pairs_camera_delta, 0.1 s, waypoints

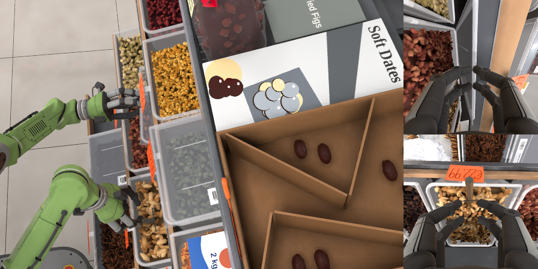R -183 205 1189, 41 37 84, -21 -85 48, 28, tips 19 -23 146, 18 21 146, -18 21 146, -18 -21 146. L -180 -95 1316, 99 -14 -7, -13 -45 -88, 0, tips 18 10 146, 18 -5 143, -18 -4 143, -18 11 146. Camera 2070, 8 -49 -87

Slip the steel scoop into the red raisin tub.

R: position x=+28 y=+20 z=+45 rotation rx=+0.8 ry=+2.1 rz=-1.7 grip=+5 thumb thumb_x=+0 thumb_y=-1 thumb_z=+0 index index_x=+0 index_y=+3 index_z=+1 middle middle_x=+0 middle_y=+3 middle_z=+1 ring ring_x=+0 ring_y=-3 ring_z=+1 | L: position x=+0 y=+0 z=+0 rotation rx=+0.1 ry=+0.0 rz=-0.1 thumb thumb_x=+0 thumb_y=-7 thumb_z=-3 index index_x=+0 index_y=+9 index_z=-5 middle middle_x=+0 middle_y=+9 middle_z=-4 ring ring_x=+0 ring_y=-12 ring_z=-5
